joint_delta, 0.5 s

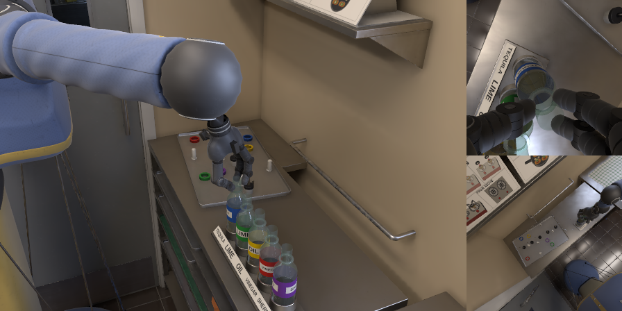R joints 102 61 -118 135 -66 -21 135, 579 -313 206, 24 4 -97, 88 41 24, 15, tips 0 -19 176, 15 18 177, -15 19 177. Torso joints 904. Base. Camera 197 -1327 919, 30 81 -50, 94 -35 0

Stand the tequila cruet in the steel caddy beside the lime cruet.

R488500498495508489492485t500524489i500484494m500484493
